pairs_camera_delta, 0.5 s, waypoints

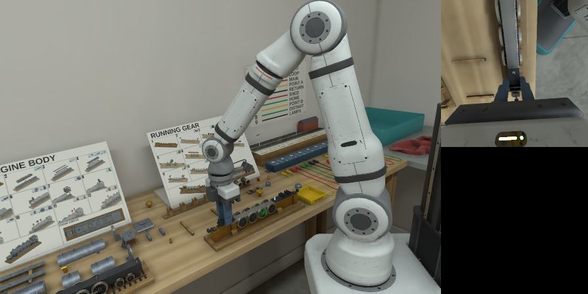R 13 211 839, 9 94 33, 54 23 -81, 24. Base. Camera 1403, -9 -94 -33

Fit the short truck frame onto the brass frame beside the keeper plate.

position x=+0 y=+3 z=+1 rotation rx=-0.2 ry=+0.3 rz=+0.2 grip=-24 | base forward=+0 left=+0 turn_left=+0.0
